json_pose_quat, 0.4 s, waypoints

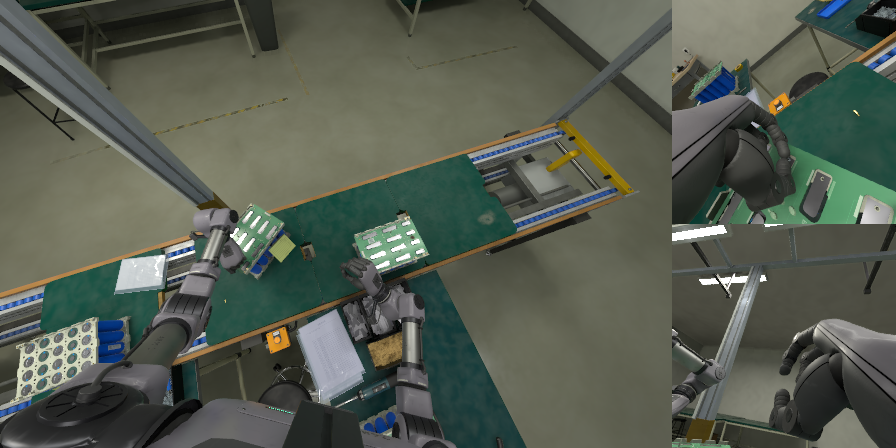R 347 22 1107, 28 93 -24, 38 12 92, 7, tips 16 31 108, 22 62 109, 5 43 74, -11 40 66, -27 38 59. L 310 432 946, 0 0 -100, 83 56 0, 0, tips 16 -39 108, 21 -53 109, 5 -45 63, -12 -43 56, -28 -40 51. Base. Camera 215 11 1829, 36 7 -93, 20 -98 0
{"right": {"position": [0.347, 0.022, 1.107], "rotation": [0.014, -0.244, -0.748, -0.618], "gripper": 0.007, "thumb": [0.016, 0.031, 0.108], "index": [0.022, 0.062, 0.109], "middle": [0.005, 0.043, 0.074], "ring": [-0.011, 0.040, 0.066], "little": [-0.027, 0.038, 0.059]}, "left": {"position": [0.310, 0.432, 0.946], "rotation": [0.000, -0.470, -0.883, 0.002], "gripper": 0.000, "thumb": [0.016, -0.039, 0.108], "index": [0.021, -0.053, 0.109], "middle": [0.005, -0.045, 0.063], "ring": [-0.012, -0.043, 0.056], "little": [-0.028, -0.040, 0.051]}, "base": [0.000, 0.000, 0.000]}

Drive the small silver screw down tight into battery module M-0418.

{"right": {"position": [0.346, 0.022, 1.107], "thumb": [0.016, 0.031, 0.109], "index": [0.022, 0.063, 0.109], "middle": [0.005, 0.044, 0.073], "little": [-0.027, 0.037, 0.059]}, "left": {"position": [0.310, 0.433, 0.948], "rotation": [0.001, -0.471, -0.882, 0.002], "thumb": [0.016, -0.038, 0.108], "index": [0.021, -0.054, 0.109], "ring": [-0.012, -0.042, 0.057], "little": [-0.027, -0.040, 0.051]}}
